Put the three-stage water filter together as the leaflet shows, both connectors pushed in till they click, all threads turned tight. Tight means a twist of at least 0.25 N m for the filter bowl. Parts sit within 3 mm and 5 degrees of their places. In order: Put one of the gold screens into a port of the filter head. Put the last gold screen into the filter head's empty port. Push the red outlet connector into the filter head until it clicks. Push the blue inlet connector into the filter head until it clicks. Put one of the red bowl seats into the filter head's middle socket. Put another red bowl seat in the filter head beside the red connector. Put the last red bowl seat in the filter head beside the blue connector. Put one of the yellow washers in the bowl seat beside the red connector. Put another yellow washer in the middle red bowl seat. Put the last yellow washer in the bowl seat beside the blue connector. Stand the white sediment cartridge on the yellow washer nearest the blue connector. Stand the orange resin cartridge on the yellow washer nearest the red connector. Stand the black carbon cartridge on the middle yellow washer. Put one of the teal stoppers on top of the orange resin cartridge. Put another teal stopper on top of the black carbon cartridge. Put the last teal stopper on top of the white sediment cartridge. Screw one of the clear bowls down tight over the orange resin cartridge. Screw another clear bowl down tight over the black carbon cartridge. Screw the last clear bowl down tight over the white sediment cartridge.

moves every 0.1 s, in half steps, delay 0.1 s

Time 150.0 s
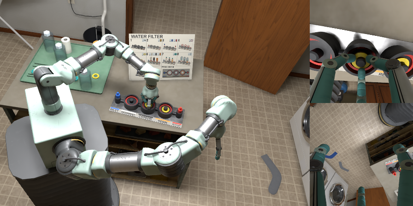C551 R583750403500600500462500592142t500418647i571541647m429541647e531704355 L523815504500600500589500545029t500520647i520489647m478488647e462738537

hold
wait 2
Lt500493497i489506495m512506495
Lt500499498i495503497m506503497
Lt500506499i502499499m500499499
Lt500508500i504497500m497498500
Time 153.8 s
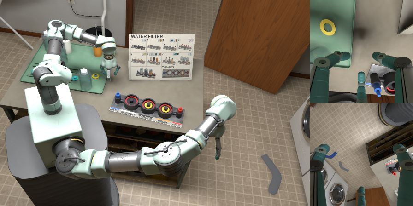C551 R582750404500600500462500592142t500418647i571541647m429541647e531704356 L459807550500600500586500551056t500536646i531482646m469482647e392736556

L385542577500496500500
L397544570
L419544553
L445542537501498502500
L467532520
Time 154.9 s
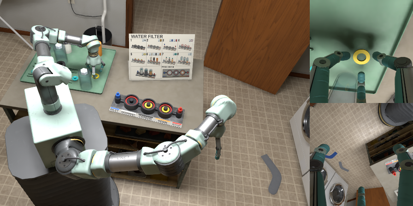C551 R582750404500600500462500592142t500418647i571541647m429541647e531704356 L436819566500600500585500553056t500536646i531482646m469482647e370742549

hold
L500496497
L502496496
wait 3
L499516496
L499532496
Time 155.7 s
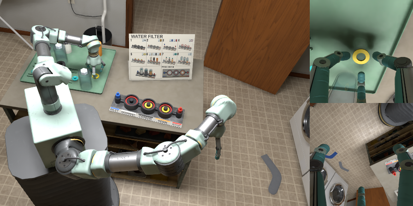C551 R582750404500600500462500592142t500418647i571541647m429541647e531704356 L436819566500600500585500553056t500536646i531482646m469482647e370742550

L499532496
hold
L499506498
hold
hold
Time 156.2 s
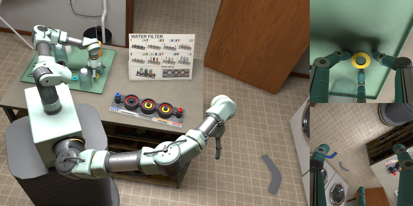C551 R582750404500600500462500592142t500418647i571541647m429541647e531704356 L437824566500600500585500553056t500536646i531482646m469482647e372742550

hold
Lt500495500i496502500m504503500
hold
Lt500495500i496502500m504502500
Lt500495500i496502500m504502500
Lt500496500i496502500m504502500
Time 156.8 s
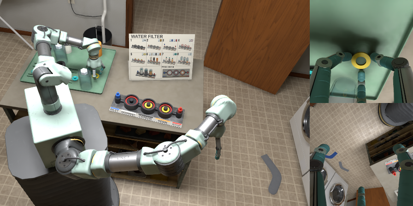C551 R582750404500600500462500592142t500418647i571541647m429541647e531704356 L436824566500600500585500553045t500530646i527484646m473485647e372742550

Lt500496500i496502500m504502500
Lt500496500i496502500m504502500
Lt500496500i496502500m504502500
Lt500496500i496502500m504502500
Lt500496500i496503500m504503500
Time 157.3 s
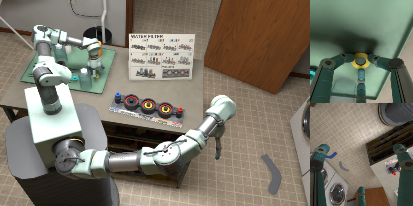C551 R582750404500600500462500592142t500418647i571541647m429541647e531704356 L436824566500600500585500553032t500523646i521487646m479488647e371742550

Lt500496500i496503500m504503500
Lt500496500i501500500m501500500
Lt500499500i498501499m502501499
Lt500497498i494503497m506503497
Lt500494497i489506496m511506496
Lt500492496i487507494m513507494
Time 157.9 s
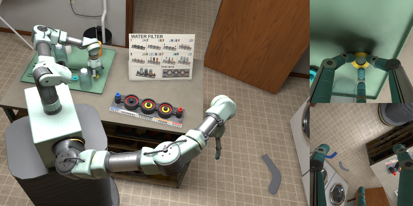C551 R582750404500600500462500592142t500418647i571541647m429541647e531704356 L436824566500600500585500553029t500521646i521488647m480489647e371742550

L500496497
L500494497
L500484497
L503466495
L515448487
L536436472
L563436457
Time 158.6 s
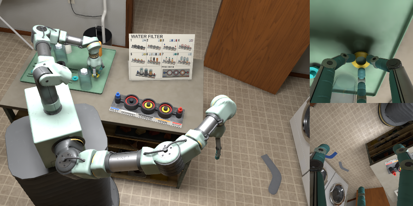C551 R582750404500600500462500592142t500418647i571541647m429541647e531704356 L437821565500600500585500553029t500521646i521489647m480489647e371741550

L590444442
Re501500507 L606456433e604472530
L618464428
L621468426500498500500
L621470423
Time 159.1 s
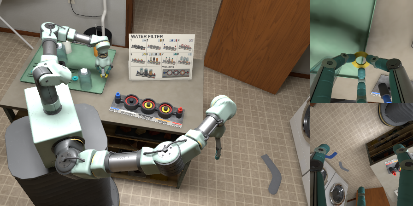C551 R582750404500600500462500592142t500418647i571541647m429541647e531704356 L454811555500600500585500553029t500521646i521489647m480489647e385738554

L618472420
L616474414
L611476408e640474491
L606482399
L597486391
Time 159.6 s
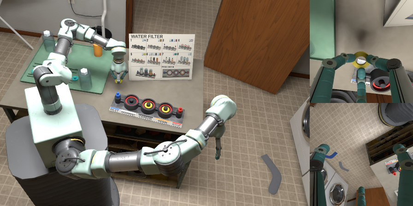C551 R582750404500600500462500592142t500418647i571541647m429541647e531703356 L480806538500600500584500554029t500521646i521489647m480489647e416731556

L585490380
L569496381
L551504388
L534516410500498500500
L519524439
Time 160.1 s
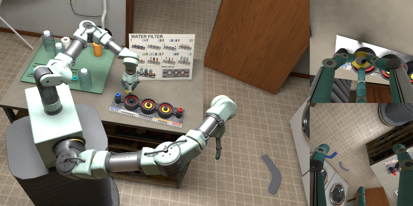C551 R583750403500600500462500592142t500418647i571541647m429541647e531703356 L496805516500600500584500554029t500521646i521489647m480489647e437731550

L507526465
hold
L499508493
hold
hold
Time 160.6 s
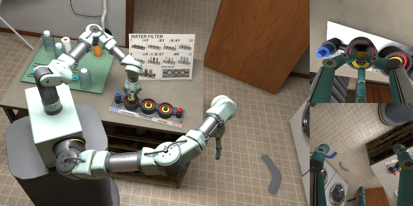C551 R582750403500600500462500592142t500418647i571541647m429541647e531703356 L497809510500600500584500554029t500521646i521489647m480489647e441733549

hold
hold
hold
L496498501
hold
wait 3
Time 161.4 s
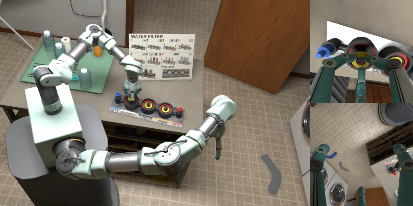C551 R582750403500600500462500592142t500418647i571541647m429541647e531703356 L497809510500600500584500554029t500521646i521489647m480489647e441733549

L499504498
L499508498
L499512498
L499512498
L499512498
L499514498
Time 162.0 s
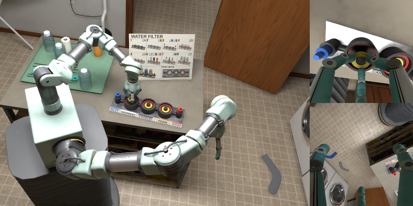C551 R582750403500600500462500592142t500418647i571541647m429541647e531703356 L497811510500600500584500554029t500521646i521489647m480489647e441734549

L499516498
L497518500
L497518500
L497514500
L499510498
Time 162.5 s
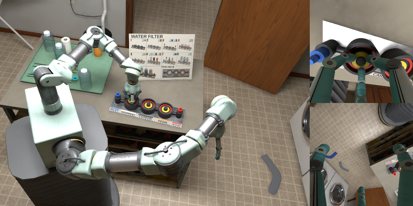C551 R582750403500600500462500592142t500418647i571541647m429541647e531703356 L497815510500600500584500554029t500521646i521489647m480489647e442737549

hold
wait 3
Lt500493497i489506495m511506495
Lt500499498i495503497m505503497
Lt500505500i501499499m499499499
Lt500507501i504497500m496497500
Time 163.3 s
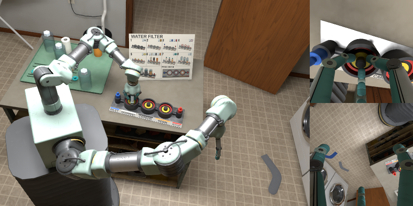C551 R582750403500600500462500592142t500418647i571541647m429541647e531703356 L497816510500600500584500554029t500521646i521489647m480489647e442737549

Lt500507501m496496500
Lt500503501
Lt500501500m499499500
hold
L496492498m499499501
L496482498
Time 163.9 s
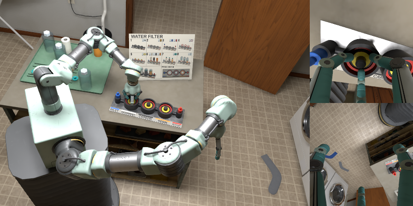C551 R582750403500600500462500592142t500418647i571541647m429541647e531703356 L497816510500600500584500554039t500528647i524486646m476486646e442737549

L497472500m499499501
L499464498
L499468498m500501500
hold
hold
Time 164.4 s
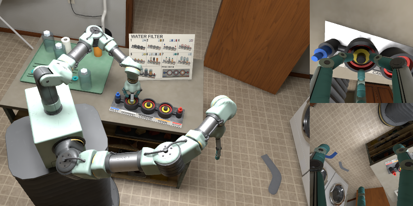C551 R582750403500600500462500592142t500418647i571541647m429541647e531703356 L497811510500600500584500554040t500528647i524486646m475486647e441734549

hold
hold
L491480505t500504500i503498500m497498499
L483462511500498500500t500512500i510494500m490494499
L468438527500496500500e461462513
L453426543502492499500
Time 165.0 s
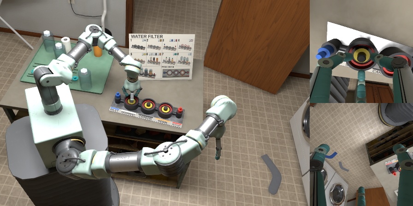C551 R583750403500600500462500592142t500418647i571541647m429541647e531703356 L496808511500600500584500555054t500536647i530483647m470483646e438732550

L430432565502488499500
L410448582500484500500
L397464595500482500500
L391474603500482500500
L390480605500482500500
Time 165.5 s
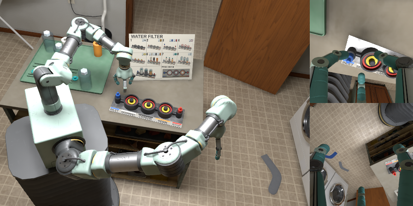C551 R582750403500600500462500592142t500418647i571541647m429541647e531703356 L484797524500600500579499561063t500540647i534480647m465480646e420727555

L390482605501482502500
L390482605503482500500
L388482603503482500500
L388482603503480500500
L388482603501480502500
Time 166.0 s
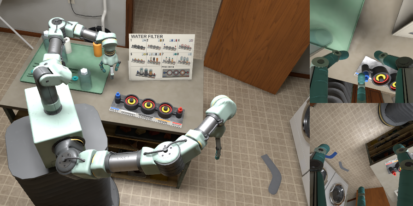C551 R582750404500600500462500592142t500418647i571541647m429541647e531703356 L462794545501600501571499570064t500540647i534480647m465480646e391732555

L388480603501480502500
L388482603501482502500
L388480603501482502500
L388482603501482502500e440534473
L388480603503482500500
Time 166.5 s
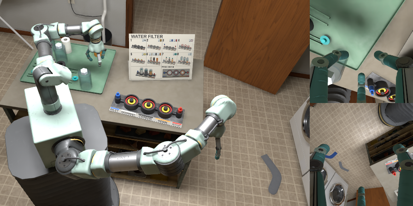C551 R582750404500600500462500592142t500418647i571541647m429541647e531703356 L440791566501600501561499579064t500540647i534480647m465480646e371740550

L390480605503480500500
L390482605503480500500
L390482605501480502500
L388480603501482502500
L388480603503482503500
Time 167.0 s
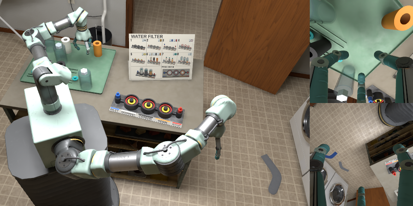C551 R582750404500600500462500592142t500418647i571541647m429541647e531703356 L416787589501600502549498587064t500540647i534480647m465480646e361744545

L388484603504482502500
L390492605504482502500
L391510603504482502500
L396528600503482500500
L408542589503484500500
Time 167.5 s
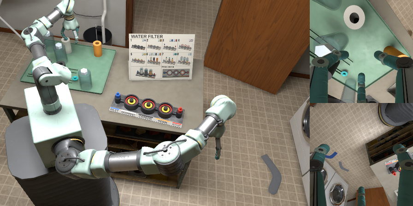C551 R582750404500600500462500592142t500418647i571541647m429541647e531703356 L394787610500600502538498593064t500540647i534480647m465480646e364741547

L423548573503486500500
L445546552504490502500
L465540533
L482526516
hold
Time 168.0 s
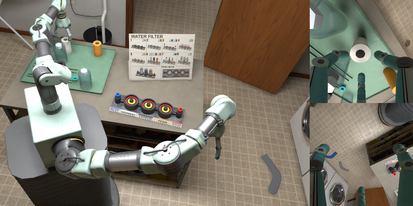C551 R582750404500600500462500592142t500418647i571541647m429541647e531703356 L381796622500600503531498595064t500540647i534480647m465480646e373739551

hold
hold
hold
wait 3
L499494493
hold
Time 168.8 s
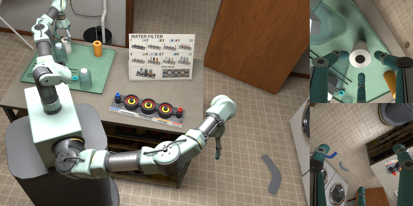C551 R582750404500600500462500592142t500418647i571541647m429541647e531703356 L381798623499600504530497595064t500540647i534480647m465480646e373739551

hold
hold
hold
L500514494
L500534494
L499548496
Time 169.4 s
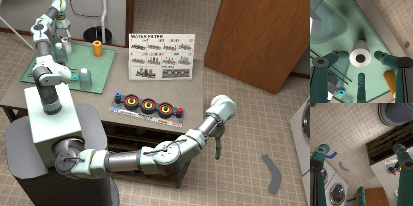C551 R582750404500600500462500592142t500418647i571541647m429541647e531703356 L381799623499600504530497595064t500540647i534480647m465480646e372740550

L499550496500498500500
L499536496
hold
hold
L499498496
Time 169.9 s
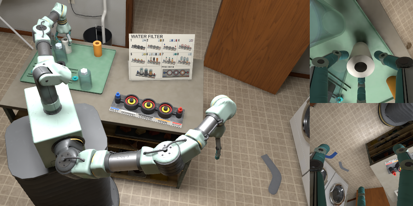C551 R582750404500600500462500592142t500418647i571541647m429541647e531703356 L381807622499600503530497595064t500540647i534480647m465480646e373740551

hold
hold
Lt500496500i496502500m503502500
L499496496t500495500m504502500
Lt500495500i496502500
Lt500495500i496502500m504502500
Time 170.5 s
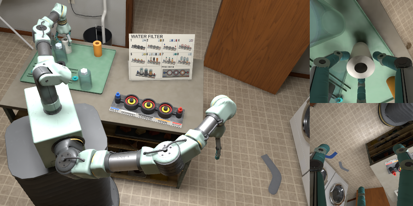C551 R582750404500600500462500592142t500418647i571541647m429541647e531703356 L381807622499600503530497595057t500536647i531482647m468482646e373740551

Lt500495500i496502500m504502500
Lt500495500i496503500m504502500
Lt500500499i500501500m501500500
Lt500494498i492505497m507504498
Lt500487496i484509494m515509495
Lt500482494i478512491m520512492
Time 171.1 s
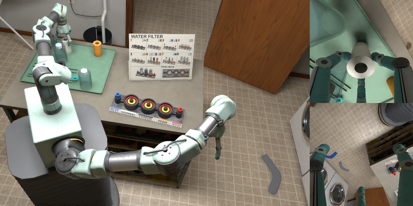C551 R582750404500600500462500592142t500418647i571541647m429541647e531703356 L381807622499600503530497595049t500532646i528483646m472484646e372740550

hold
L499492496i479513491
L500486494i480513491m520510492
L503472495
L511456491500502500500
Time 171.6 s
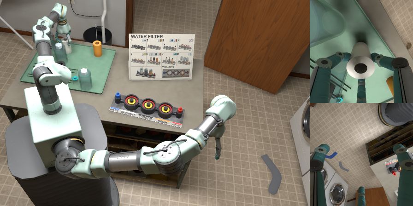C551 R582750404500600500462500592142t500418647i571541647m429541647e531703356 L381806622499600503530497595047t500530646i528483646m472484646e372740550

L538448480500504500500
L568446466500506500500
L599452450500506500500e485504492
L617458440500508500500e493504495
L629468429500508500500e504504499
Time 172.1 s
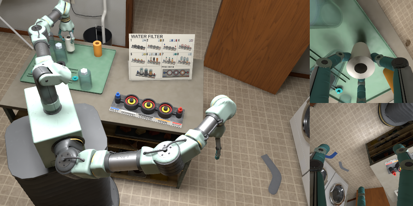C551 R582750404500600500462500592142t500418647i571541647m429541647e531704356 L392798617499600503533497595047t500530646i528483646m472484646e368740549

L632474424500510500500e512500505
L631480420500510500500
L630484415499510498500
L628486412499510498500
L626486408499510498500
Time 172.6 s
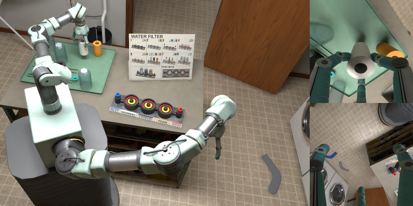C551 R582750404500600500462500592142t500418647i571541647m429541647e531704356 L416794605499600504538497592047t500530646i528483646m472484646e369740549

L623486403500510500500
L621486402500512500500
L617488397499512498500
L613488395499512498500
L609486391499510498500
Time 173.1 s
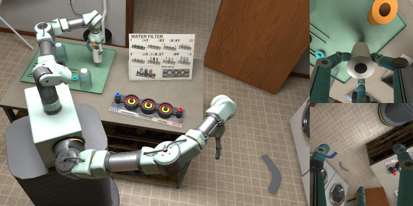C551 R582750404500600500462500592142t500418647i571541647m429541647e531703356 L441792587499600504545497589047t500530646i528483646m472484646e378738552

L607486388500510500500e578474515
L604486385500510500500e587474515
L602486382500510500500e591468511
L596488379499510498500e594474509
L594488375499510498500
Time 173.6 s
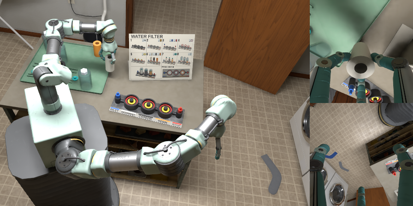C551 R582750404500600500462500592142t500418647i571541647m429541647e531704356 L464790563500600504551496586047t500530646i528483646m472484646e396732556

L589486374499510498500
L587488371499512498500
L584488368500510500500
L580488366498510501500
L576488361498510501500
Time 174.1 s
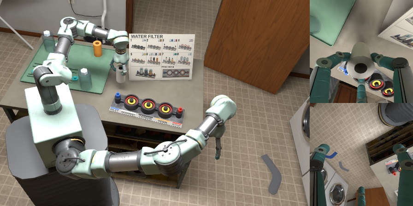C551 R582750404500600500462500592142t500418647i571541647m429541647e531703356 L481789541500600504557496582047t500530646i528483646m472484646e412729556

L570488364499510498500
L563494373499510498500t500485494i480514491m520509491
L550502389499508498500
L535516420
L518526450
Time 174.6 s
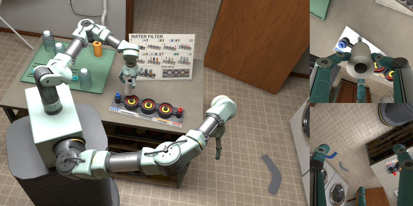C551 R583750403500600500462500592142t500418647i571541647m429541647e531703356 L496788514500600504562497578047t500531646i528484646m473484646e438728550

L509522477500502500500
Li479512491m519510492
hold
hold
hold
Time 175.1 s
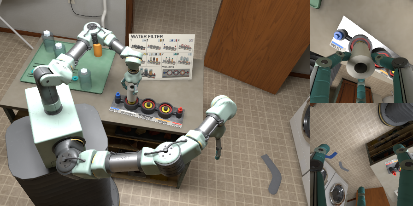C551 R582750403500600500462500592142t500418647i571541647m429541647e531703356 L498791510500600504563497577047t500531646i528484646m473484646e441730549

hold
hold
L497498500
L496498501
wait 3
L497506500
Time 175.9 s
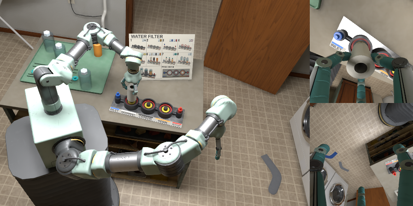C551 R582750403500600500462500592142t500418647i571541647m429541647e531703356 L498792510500600504563497577047t500531646i528484646m473484646e440730549

L499512498
L497516497
L497516497i478511491m518510492
L497518497
L499518498
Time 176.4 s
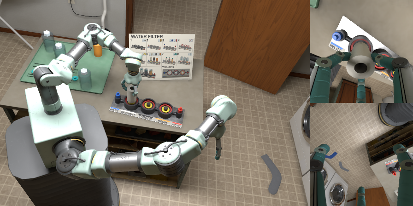C551 R582750403500600500462500592142t500418647i571541647m429541647e531703356 L498794510500600504563497577047t500531646i528484646m473484646e440731549

L497518500
L497516500
L497512500
hold
L499502498
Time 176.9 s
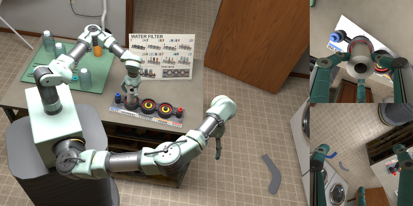C551 R582750403500600500462500592142t500418647i571541647m429541647e531703356 L498798510500600504563497577047t500530646i528483646m473484646e440734549

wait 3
Lt500492498i489507496m510505497
Lt500499500i499500500m501500500
Lt500502500i501499500m499499500
Lt500503500i502499500m498499500
Lt500503500i503499500m497498500
Lt500508500i506496500m493496500
Lt500509500i507496500m492496500
